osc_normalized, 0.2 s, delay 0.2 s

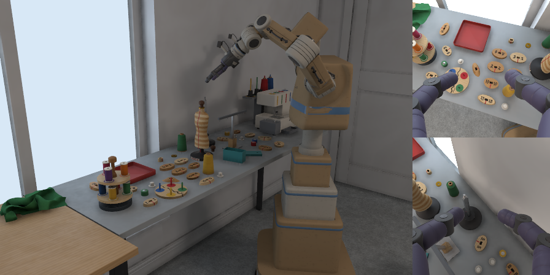R 485 -323 480, 68 18 -71, 25 -97 0, 37, tips 0 -27 146, 0 26 146. L 486 325 478, 68 -18 -71, -26 -97 0, 52, tips 0 35 146, 0 -34 146. Base. Camera 311 1920 721, 12 -95 -30, -99 -12 0

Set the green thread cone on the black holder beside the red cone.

[0.003, 0.002, -0.001, 0.000, 0.000, 0.000, 0.41, 0.000, 0.000, 0.000, 0.000, 0.000, 0.000, 0.003, 0.002, -0.002, 0.000, 0.000, 0.000, 0.16, 0.000, 0.000, 0.000, 0.000, 0.000, 0.000, 0.034, 0.079, 0.095]
